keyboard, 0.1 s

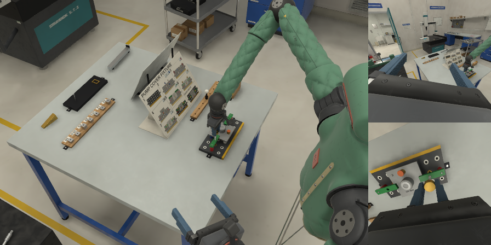R 125 1363 1181, 0 100 -1, -56 0 -83, 27. L 9 798 442, -53 7 85, 82 30 49, 110. Base. Camera 1491, -2 74 67, 100 3 0

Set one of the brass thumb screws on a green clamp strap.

R> f1 s1 x26
